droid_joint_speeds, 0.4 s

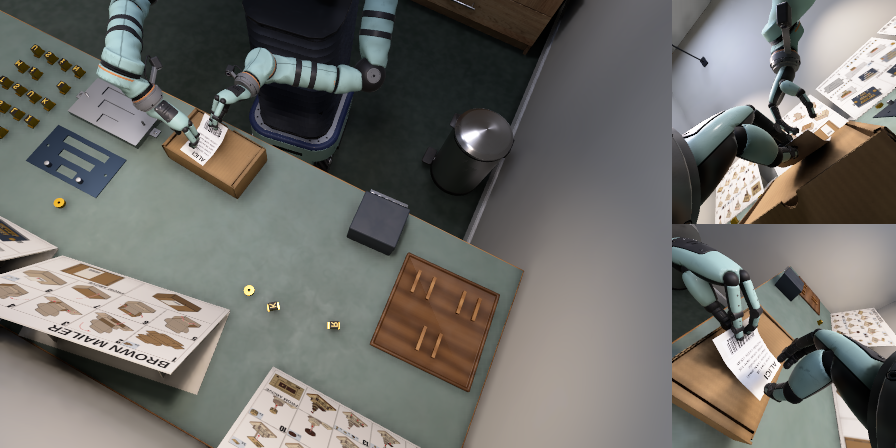R joints 87 30 -41 46 116 -91 -20, 677 -78 122, -1 1 -100, 29 96 1, 33, tips 12 17 104, 17 62 105, 3 62 105. L joints 56 23 -55 100 -16 -71 100, 612 -37 101, 78 -22 -58, -58 9 -81, 0, tips 13 -33 104, 19 -40 105, 4 -43 105. Torso joints 175. Base. Camera 1119 352 1022, -35 -3 -93, -28 96 8

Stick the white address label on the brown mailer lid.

[-0.02, -0.23, -0.01, -0.31, -0.15, 0.19, -0.27, 0.58, 0.000, 0.000, 0.000, 0.000, 0.000, 0.000, 0.000, 0.000, 0.000, -0.02, 0.00, -0.01, 0.00, -0.04, 0.01, 0.02, 1.00, 0.000, 0.000, 0.000, 0.000, 0.000, 0.000, 0.000, 0.000, 0.000, 0.000, 0.000, 0.000, 0.000]
